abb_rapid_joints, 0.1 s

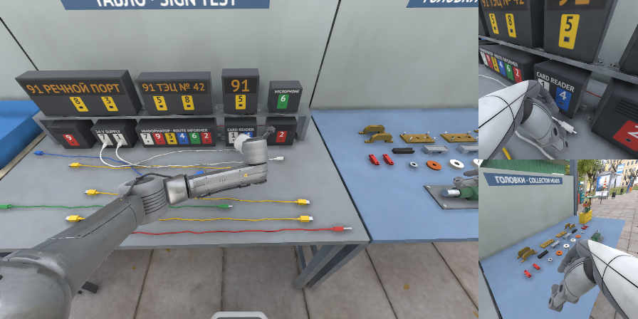R joints -1 33 37 140 29 -99 72, 447 -561 1045, 58 27 -77, 42 -91 0, 14, tips 16 29 123, 18 73 123, 7 47 80, -11 44 71. L joints 55 12 -69 74 2 -77 142, 764 -62 864, 49 -41 -76, -64 -77 0, 18, tips 16 -25 122, 18 -73 123, 7 -47 81, -10 -44 71. Torso joints 735. Base. Head 0 46. Camera 135 -3 1435, 69 0 -72, 0 -100 0
T_ROB_R: MoveAbsJ [-1.4,32.9,37.0,139.5,29.2,-98.6,72.0], vmax, fine, tool0;
T_ROB_R: g_MoveTo 14.5;
T_ROB_R: Set_thumb [16.1,29.1,122.5];
T_ROB_R: Set_index [17.7,72.8,123.5];
T_ROB_R: Set_middle [7.0,46.7,79.7];
T_ROB_R: Set_ring [-10.7,43.6,71.3];
T_ROB_L: MoveAbsJ [54.6,11.9,-68.8,74.4,1.9,-77.4,142.4], vmax, fine, tool0;
T_ROB_L: g_MoveTo 18.5;
T_ROB_L: Set_thumb [15.5,-25.2,122.3];
T_ROB_L: Set_index [17.7,-72.9,123.5];
T_ROB_L: Set_middle [6.9,-46.9,80.6];
T_ROB_L: Set_ring [-10.5,-43.7,71.3];
Set_torso [734.8];
Set_base [0.0,0.0,0.0];
Set_head [-0.1,45.9];

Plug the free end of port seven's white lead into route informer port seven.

T_ROB_R: g_MoveTo 14.7;
T_ROB_R: Set_thumb [15.9,29.7,122.4];
T_ROB_R: Set_index [17.6,73.6,123.2];
T_ROB_R: Set_middle [7.0,46.7,79.9];
T_ROB_R: Set_ring [-10.7,43.5,70.7];
T_ROB_L: MoveAbsJ [54.5,11.8,-68.8,74.4,1.9,-77.4,142.5], vmax, fine, tool0;
T_ROB_L: g_MoveTo 13.8;
T_ROB_L: Set_thumb [16.5,-29.3,122.3];
T_ROB_L: Set_index [17.3,-70.9,123.5];
T_ROB_L: Set_middle [6.9,-47.0,80.5];
T_ROB_L: Set_ring [-10.5,-43.7,71.2];
